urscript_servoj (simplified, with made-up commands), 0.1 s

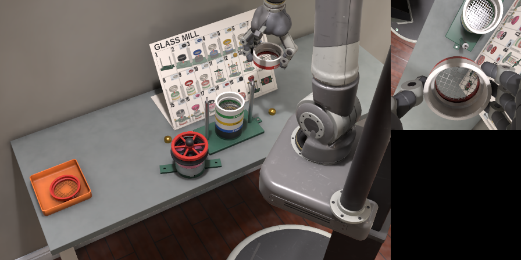R joints 19 4 -30 128 -12 55 -58, 317 -289 271, 0 -1 -100, 99 -12 0, 85, tips 0 -53 176, 30 47 178, 0 55 178, -30 47 178. Torso joints 772. Base. Camera -72 879 1235, 33 -60 -73, -88 -47 -2
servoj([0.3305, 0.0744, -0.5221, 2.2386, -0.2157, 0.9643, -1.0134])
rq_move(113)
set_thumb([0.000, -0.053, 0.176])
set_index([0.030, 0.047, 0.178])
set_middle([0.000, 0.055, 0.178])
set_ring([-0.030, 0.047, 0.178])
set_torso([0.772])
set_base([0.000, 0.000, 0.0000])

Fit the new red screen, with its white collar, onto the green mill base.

servoj([0.2369, 0.0496, -0.4556, 2.2696, -0.2263, 0.9636, -0.7893])
rq_move(137)
set_thumb([0.000, -0.038, 0.174])
set_index([0.030, 0.038, 0.177])
set_middle([0.000, 0.043, 0.177])
set_ring([-0.030, 0.040, 0.177])
set_base([0.000, 0.000, -0.0004])
